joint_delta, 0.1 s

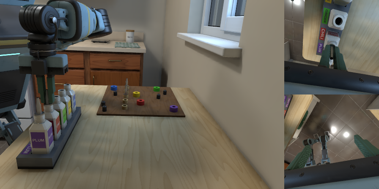R joints 153 62 -78 124 -56 112 -110, 358 -279 1041, 0 0 -100, 0 -100 0, 110. L joints 142 10 -94 85 108 -91 25, 509 -5 935, 0 0 -100, 76 65 0, 10. Torso joints 294. Base. Camera 1062 -317 1153, -56 76 -32, 80 60 4

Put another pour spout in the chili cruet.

L499500499501499501501514 B500500500
